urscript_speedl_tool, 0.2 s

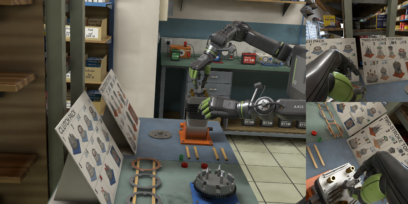R 222 363 1595, -1 100 2, -84 1 -55, 10, tips 15 29 125, 16 64 126, 7 45 71, -10 40 64, -22 40 56. L 209 394 1285, -46 63 63, 86 49 14, 15, tips 15 -26 124, 15 -68 125, 6 -43 74, -10 -40 66, -21 -39 60. Base. Camera 611, 1 27 96, 100 -5 0

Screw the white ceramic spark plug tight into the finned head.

speedl(in_tool([0.005, 0.000, 0.003, -0.02, -0.01, -1.56]), a=5) # right
rq_move(228) # right
set_thumb([0.000, 0.000, 0.000]) # right
set_index([0.000, 0.000, 0.000]) # right
set_middle([0.000, -0.001, 0.007]) # right
set_ring([0.001, -0.001, 0.006]) # right
set_little([0.000, 0.000, 0.000]) # right
speedl(in_tool([0.000, 0.000, 0.000, 0.00, 0.00, 0.00]), a=5) # left
rq_move(214) # left
set_thumb([0.000, 0.000, 0.000]) # left
set_index([0.000, 0.000, 0.000]) # left
set_middle([0.000, 0.000, 0.000]) # left
set_ring([0.000, 0.000, 0.000]) # left
set_little([0.000, 0.000, 0.000]) # left
set_base([0.000, 0.000, 0.00])
